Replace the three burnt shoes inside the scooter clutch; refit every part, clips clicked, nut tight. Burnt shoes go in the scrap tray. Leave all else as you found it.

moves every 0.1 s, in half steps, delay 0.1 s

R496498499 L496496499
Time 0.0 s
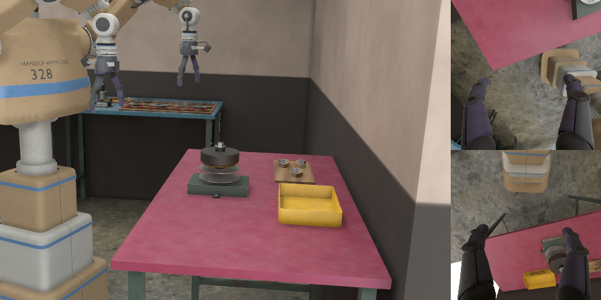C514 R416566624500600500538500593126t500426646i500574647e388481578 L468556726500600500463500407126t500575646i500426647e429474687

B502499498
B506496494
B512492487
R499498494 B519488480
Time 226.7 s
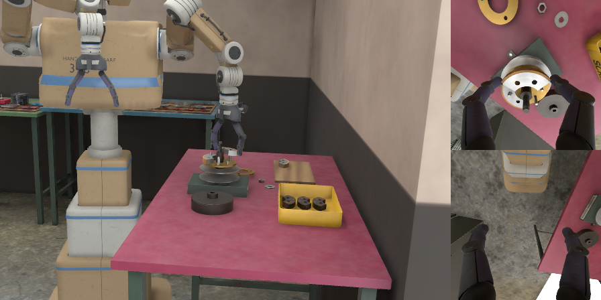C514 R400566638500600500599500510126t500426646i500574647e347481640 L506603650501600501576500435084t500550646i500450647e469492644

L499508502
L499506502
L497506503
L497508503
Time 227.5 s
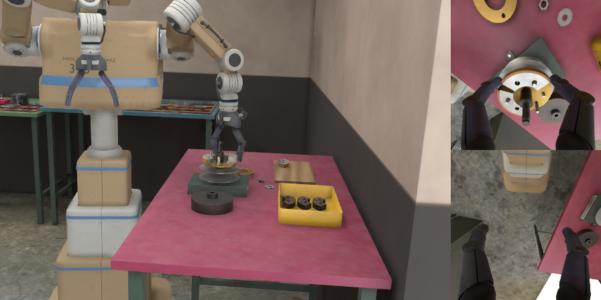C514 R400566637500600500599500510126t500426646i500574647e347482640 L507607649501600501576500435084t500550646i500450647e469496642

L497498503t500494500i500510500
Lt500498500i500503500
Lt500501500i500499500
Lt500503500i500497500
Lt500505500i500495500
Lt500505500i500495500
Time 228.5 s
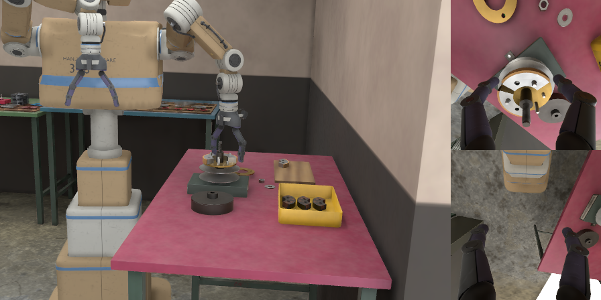C514 R400566637500600500599500510126t500426646i500574647e347482640 L507607650501600501576500435096t500556646i500444647e469496642

L497454503
L499442507500502500500
L507444516501506498500
L533468545500518500500
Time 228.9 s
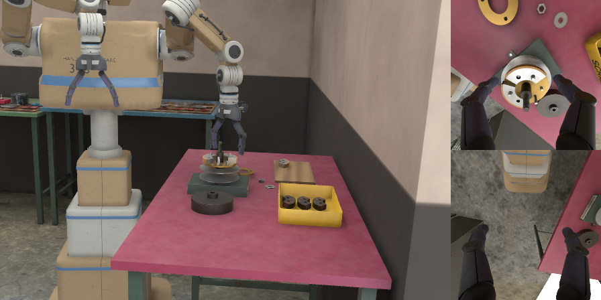C514 R400566638500600500599500510126t500426646i500574647e347482640 L507597651502600501575500434096t500556646i500444647e467489645

L559496577500530500500
L575516598502536501500
L582522608502540501500e622526525
L580526607500542500500e623532536
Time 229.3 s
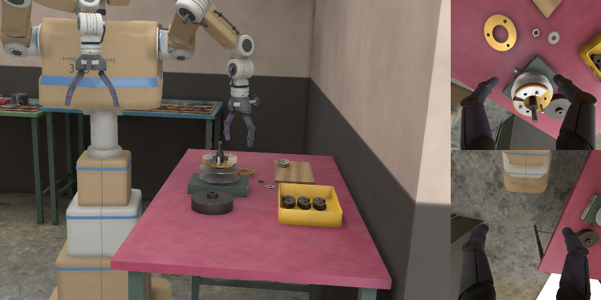C514 R400566638500600500599500510126t500426646i500574647e347481640 L520599666501600501560501420096t500556646i500444647e487491649

L579528606498542499500e618538548
L577528607500542500500
L579530606500542500500
L582532608501542498500
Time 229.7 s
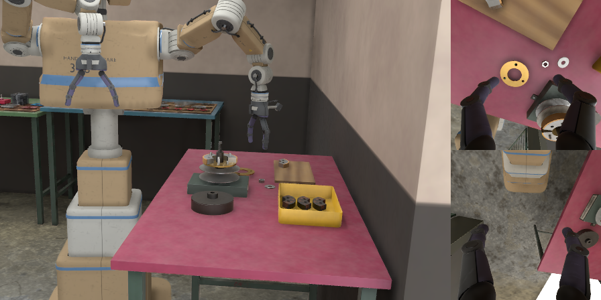C514 R400566638500600500599500510126t500426646i500574647e347481640 L537605688500600501533501406096t500557646i500444647e511500661

L580534607498542499500
L574536602498540499500
L571536597500536497500
L556534577500530497500
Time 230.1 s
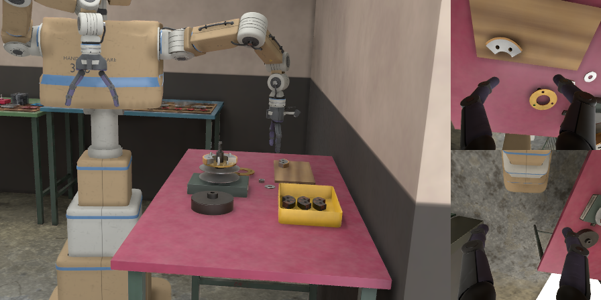C514 R400566638500600500599500510126t500426646i500574647e346481640 L554613710499600500504500400096t500557646i500444647e527511680

L538528552500520497500
L517516524500510497500
L504504508
hold
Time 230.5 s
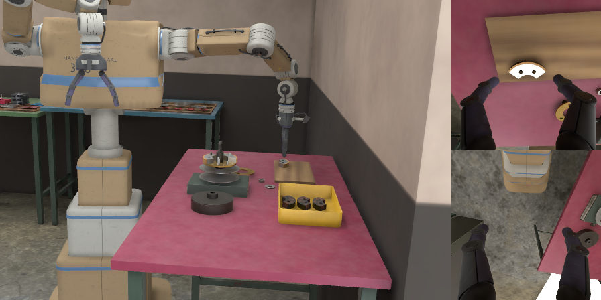C514 R400566638500600500599500510126t500426646i500574647e346482640 L561619720500600500491500400096t500557646i500444647e531516687

L497496500500500500500
hold
hold
L497518497500502500500
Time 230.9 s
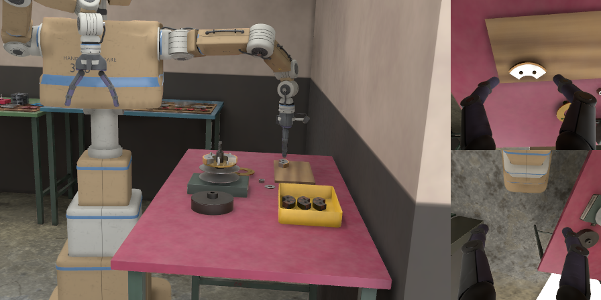C514 R400566638500600500599500510126t500426646i500574647e347481640 L561619719500600500491500400096t500557646i500444647e531516688

L497538495500504500500t500497500i500501500
L498546496t500493501i500507501
L498542499t500498500i500501500
L499524502t500497500i500504500
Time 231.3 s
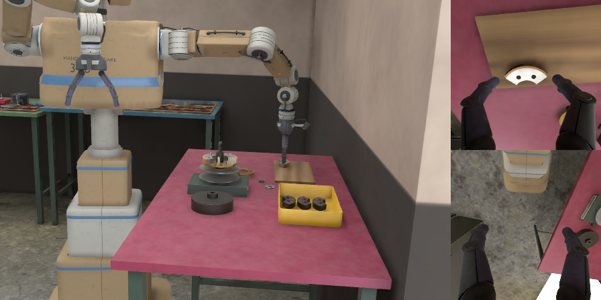C514 R400566637500600500599500510126t500426646i500574647e347481640 L561627718500600500490500401088t500552646i500447647e532520690

Lt500502500i500499500
Li500499500
hold
L497496500
hold
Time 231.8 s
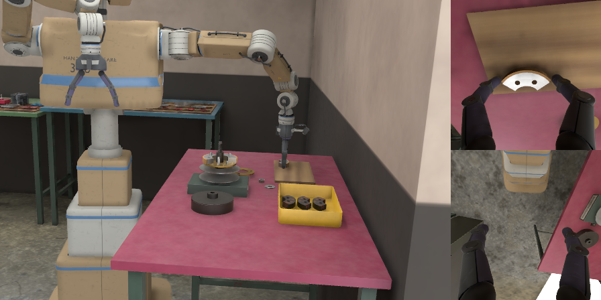C514 R400566638500600500599500510126t500426646i500574647e347481640 L561629718500600500490500401091t500554646i500447647e532521691

hold
L494498501
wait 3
L500496503
L499496504500502500500
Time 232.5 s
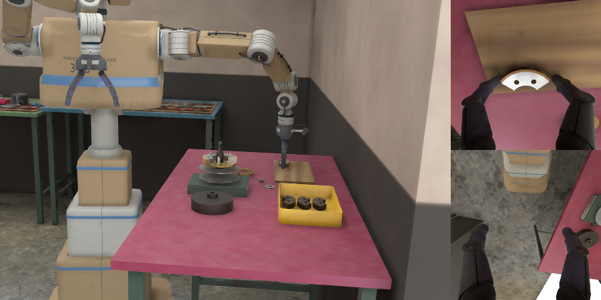C514 R400566638500600500599500510126t500426646i500574647e347481640 L561629718500600500490500401091t500554646i500447647e532521690

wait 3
Lt500494500i500504500
hold
hold
Lt500501500i500501500
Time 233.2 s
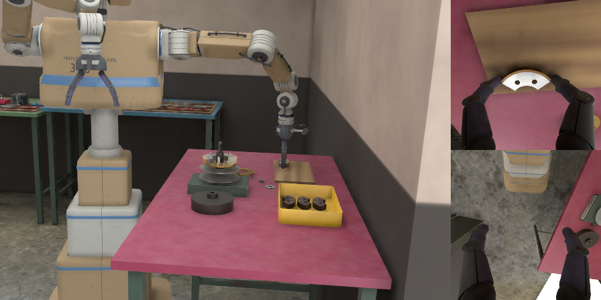C514 R400566638500600500599500510126t500426646i500574647e347481640 L561629719500600500489500401086t500551646i500449647e532521691

Lt500497500i500507500
Lt500494500i500512500
Lt500493500
Lt500492500i500512500
hold
Lt500492500
hold
L494486495500502500500
L487466484500506500500
L471448463498514499500
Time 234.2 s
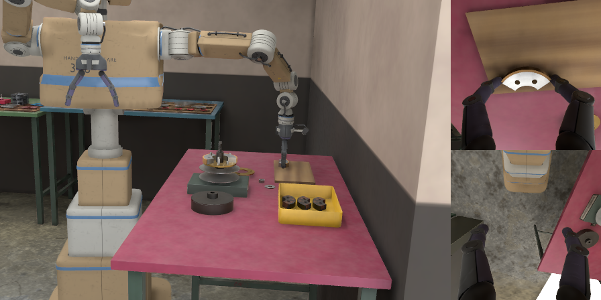C514 R400566638500600500599500510126t500426646i500574647e347481640 L560628718500600500488500401084t500551646i500450647e531519688

L452434435498526499500e464456418
L437430412500534500500e445446400
L431432405502536501500
L428434402502538501500
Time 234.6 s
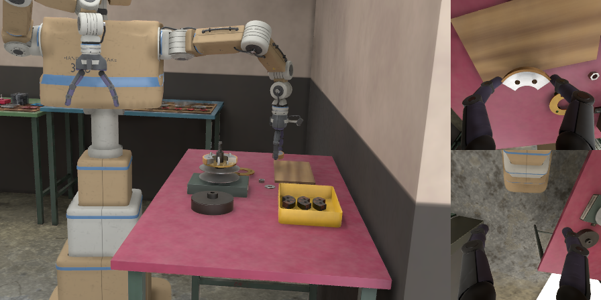C514 R400566637500600500599500510126t500426646i500574647e346482640 L549614701501600500466500406084t500551646i500450647e520509668

L428436399499540502500
L428438399499540502500
L428440399500540503500
L426442398500540503500
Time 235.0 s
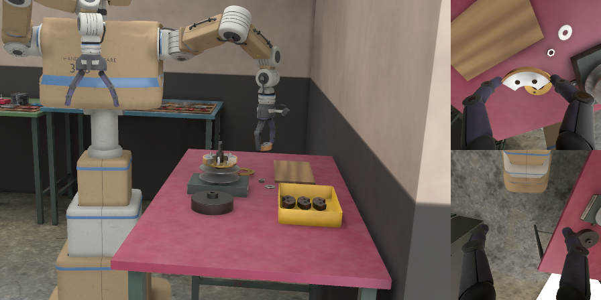C514 R400566638500600500599500510126t500426646i500574647e347482640 L534601679501600500441501420084t500551646i500450647e499500651

L426446401499540502500e388458460
L424446397499540502500e384460472
L426450398500540500500e389468484
L427454396500540500500
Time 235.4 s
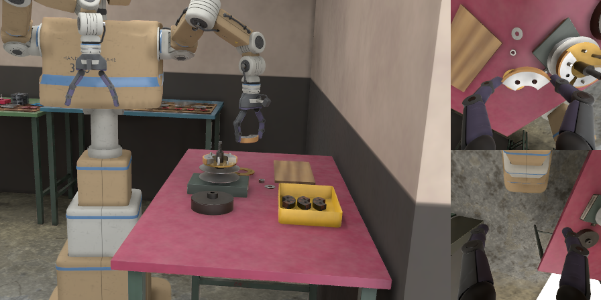C514 R400566638500600500599500510126t500426646i500574647e347481640 L519591657500600500420501440084t500551646i500450647e474492645

L426460395499542502500
L431478405499538502500
L444504423499530502500
L464528452499518502500
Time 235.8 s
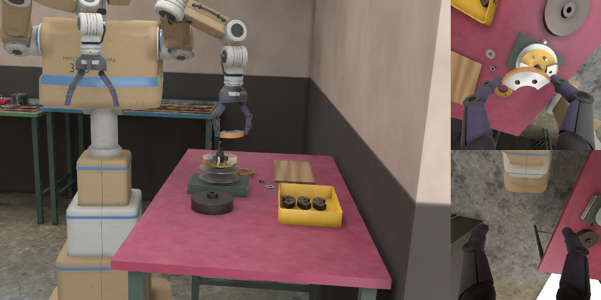C514 R400566637500600500599500510126t500426646i500574647e347481640 L506587639500600501408501461084t500551646i500450647e457491644

L485542480
L496546499
L497546503
L497532503
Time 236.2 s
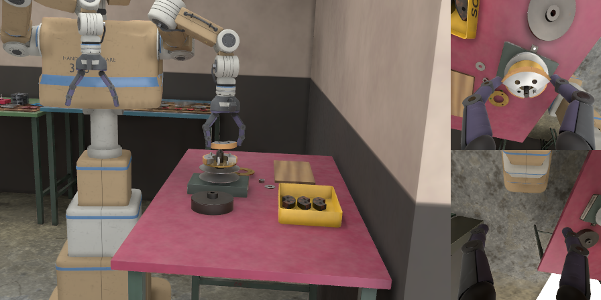C514 R400566638500600500599500510126t500426646i500574647e347481640 L503596634500600500406500466084t500551646i500450647e458498641

L499514502
hold
hold
hold
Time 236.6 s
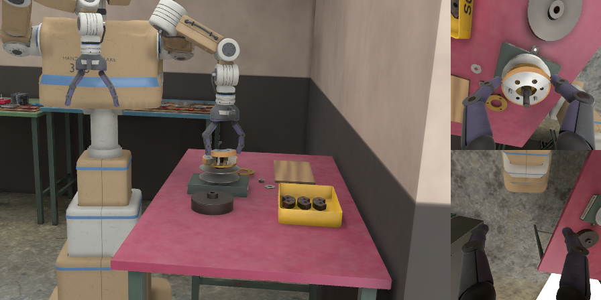C514 R400566637500600500599500510126t500426646i500574647e347481640 L504600634500600500406500466084t500551646i500450647e458500640

hold
hold
L499494504
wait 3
L499496502498502499500
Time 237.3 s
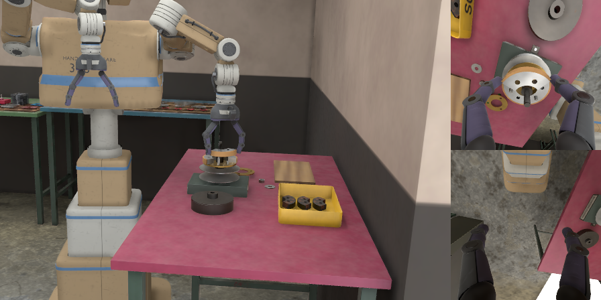C514 R400566638500600500599500510126t500426646i500574647e347481640 L504600635500600500406500466084t500551646i500450647e458500640

L499498502497502497500e502498501
L497502503e500500500
L496504502e501504498
L496506502
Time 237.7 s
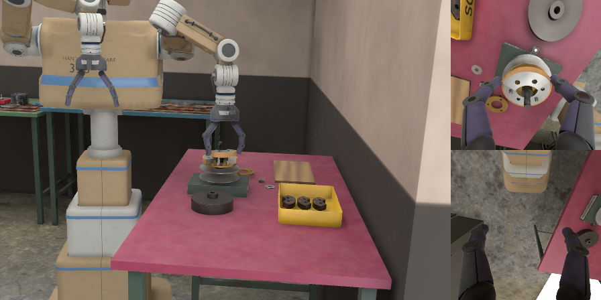C514 R400566638500600500599500510126t500426646i500574647e347481640 L504601635501600499406500467084t500551646i500450647e458500640

L499508502
L499506502
L497506503
L497506503
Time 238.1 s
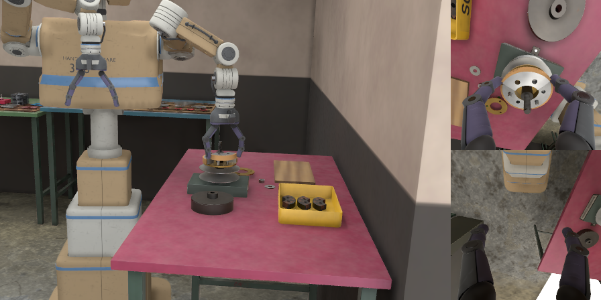C514 R400566637500600500599500510126t500426646i500574647e347481640 L504603635501600499406500467084t500551646i500450647e459502640

L497508503
L499508502
L497506500
L499506502
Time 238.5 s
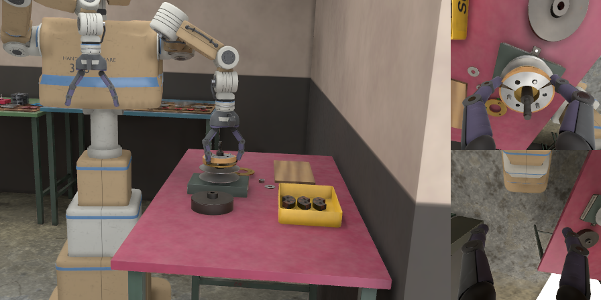C514 R400566638500600500599500510126t500426646i500574647e347481640 L504606635501600499406500467084t500551646i500450647e459504639

L497506503
L497504503
hold
hold
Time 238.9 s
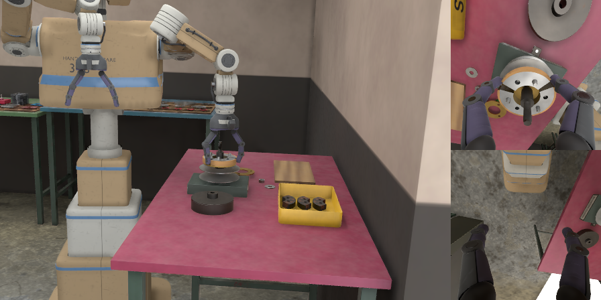C514 R400566638500600500599500510126t500426646i500574647e347481640 L504607635501600499406500467084t500551646i500450647e459505639

hold
L499496502t500496500i500506500
Lt500501500i500501500
Lt500502500i500498500
Lt500504500i500496500
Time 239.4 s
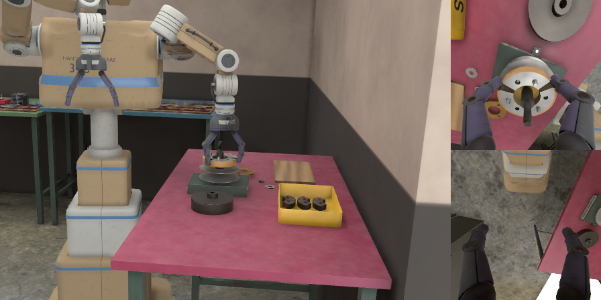C514 R400566637500600500599500510126t500426646i500574647e347481640 L504607635501600499406500467088t500553646i500449647e459505639

Lt500504500i500495500
Li500497500
Li500498500
hold
L496486502
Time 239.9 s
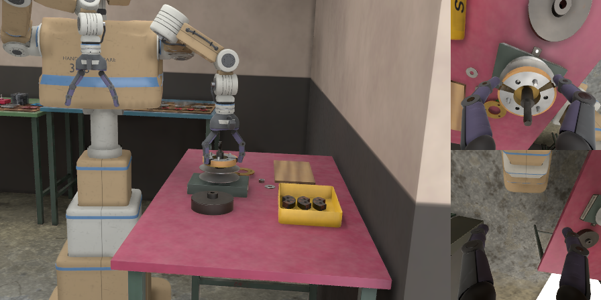C514 R400566637500600500599500510126t500426646i500574647e347481640 L504607635501600499406500467095t500556646i500445647e459505639

L496464502
L497446503t500505500i500495500
L497438503
L505438522t500503500
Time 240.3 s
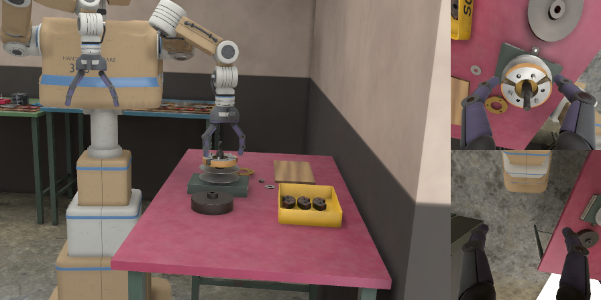C514 R400566638500600500599500510126t500426646i500574647e347481640 L504598635501600498406500467102t500560646i500442647e457499641

L514444555e513458516
L526464588e531468513
L532492612502502501500e555488506
L535520622e577512498
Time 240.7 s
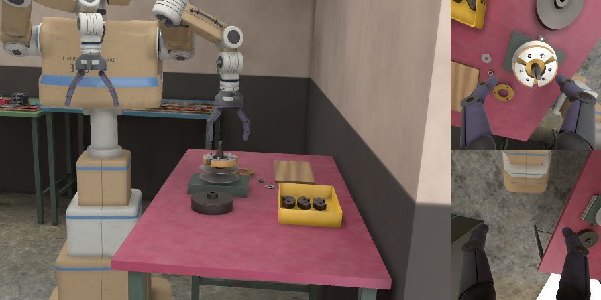C514 R400566638500600500599500510126t500426646i500574647e347482640 L508591651500600498405500468104t500561646i500441647e463492643

L535536622e595530498
L534550616503502500500e607540505
L532564612e616558513
L528576598
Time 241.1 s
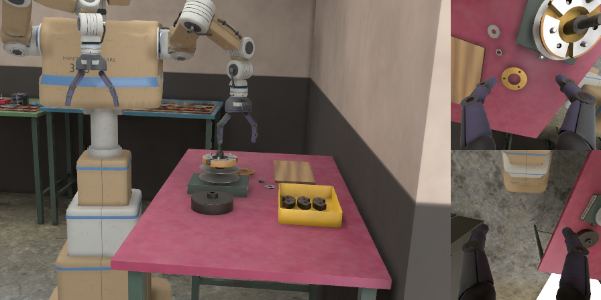C514 R400566638500600500599500510126t500426646i500574647e347482640 L517604677500600499405500469104t500561646i500441647e486500645

L522588583
L515590561
L508576535
L500550516
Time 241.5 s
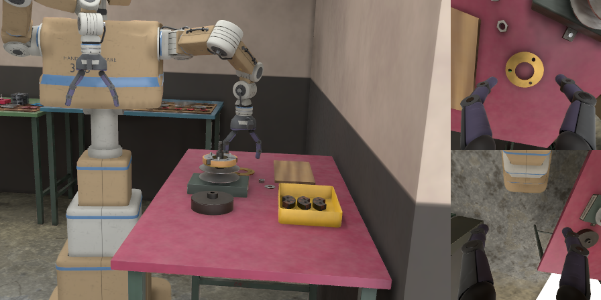C514 R400566638500600500599500510126t500426646i500574647e347481640 L520621688500600500405500469104t500561646i500441647e502518649

L498520506
hold
hold
hold
L499512502
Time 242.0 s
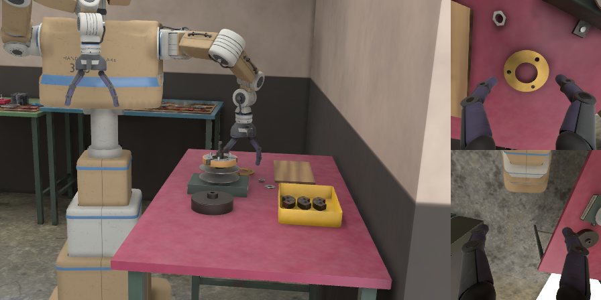C514 R400566638500600500599500510126t500426646i500574647e347481640 L520624688500600500405500469104t500561646i500441647e503521650

L499526502
L497530503
L497526503
L497516503
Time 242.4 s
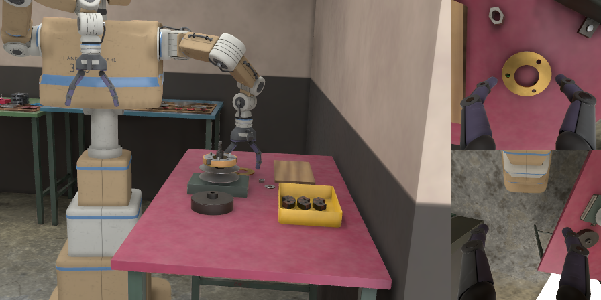C514 R400566637500600500599500510126t500426646i500574647e347481640 L520629688500600500405500469104t500561646i500441647e503527650

hold
L497496500
Lt500494500i500504500
hold
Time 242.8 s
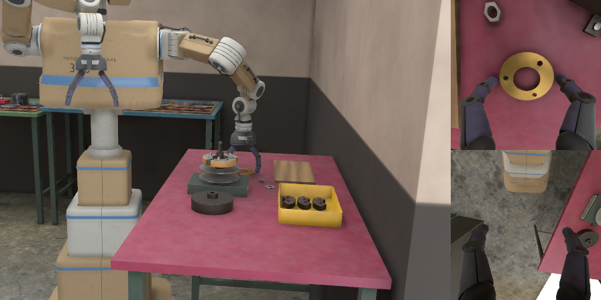C514 R400566638500600500599500510126t500426646i500574647e347481640 L520631688500600500405500469103t500560646i500441647e503527650

hold
Li500504500
Lt500499500
Lt500503500i500504500
Li500504500
